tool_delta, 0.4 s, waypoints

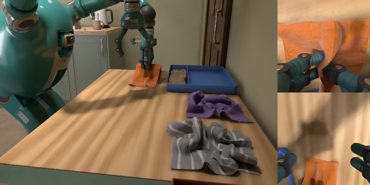R -21 145 901, 1 100 0, -99 1 16, 79, tips 0 -49 146, 12 47 147, -12 48 147. L 40 243 1081, 1 100 1, 46 -1 89, 0, tips 0 5 142, 12 -7 144, -12 -7 145. Base. Camera 318, 0 32 95, 100 1 0

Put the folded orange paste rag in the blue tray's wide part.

R500500500500500500501t500500500i500500500m500500500 L494532425487485550500t500476484i500520489m500521489 B500500500
